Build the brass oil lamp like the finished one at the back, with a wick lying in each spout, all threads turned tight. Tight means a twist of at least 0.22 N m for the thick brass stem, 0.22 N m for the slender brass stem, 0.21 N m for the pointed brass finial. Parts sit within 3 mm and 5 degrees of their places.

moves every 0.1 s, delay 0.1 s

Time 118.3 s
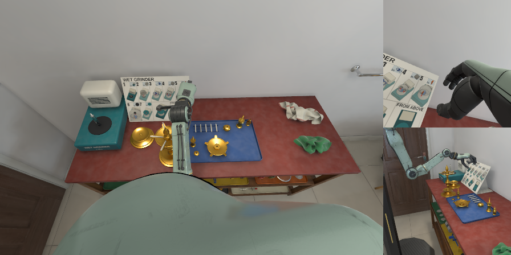C556 R494661407500584554525448581051t519522649i531591650m508592650r487548580e493662271 E477557

R549513497496504497500
R549514497494504497500
R549515496492504497500
R548516497491503498500
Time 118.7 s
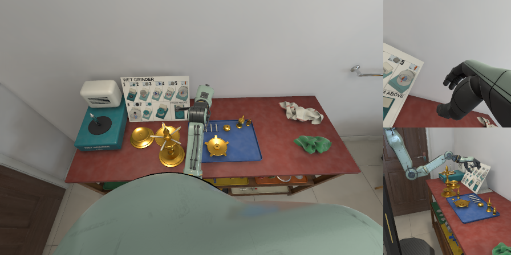C556 R519668405508589546529454584051t519521649i531591650m508592650r487548580e499662272 E477557

R548518498489503499500
R549519499488503500500
R549519501488502500500
R548519502488502501500
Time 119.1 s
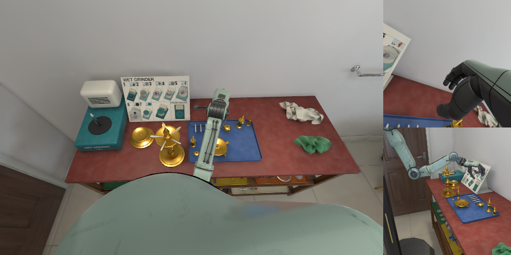C556 R538675404509594532531467589051t519521649i531591650m508592650r487548580e504660278 E477557

R548520503488502502500
R548521504488502503500
R547522505488502503500
R544522505490502503500
